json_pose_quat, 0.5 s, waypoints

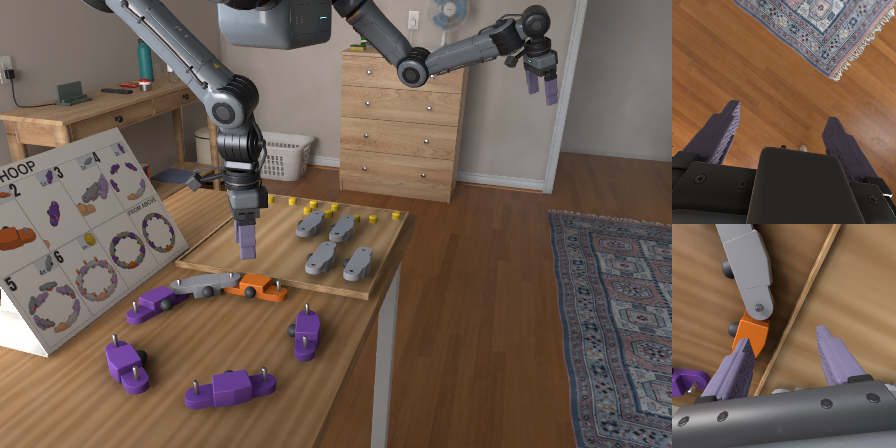R 198 -507 82, 0 0 -100, -65 76 0, 68. L 639 354 280, 21 28 -94, 57 -81 -11, 94. Base. Camera 762 -1337 561, -37 84 -40, 91 41 2
{"right": {"position": [0.198, -0.507, 0.082], "rotation": [0.000, -0.349, 0.937, -0.002], "gripper": 0.068}, "left": {"position": [0.639, 0.354, 0.280], "rotation": [0.103, -0.942, -0.287, -0.144], "gripper": 0.094}, "base": [0.000, 0.000, 0.000]}

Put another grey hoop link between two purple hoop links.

{"right": {"position": [0.198, -0.363, 0.082], "rotation": [0.001, -0.584, 0.812, 0.001]}, "left": {"position": [0.640, 0.354, 0.280], "rotation": [0.101, -0.942, -0.286, -0.142]}}
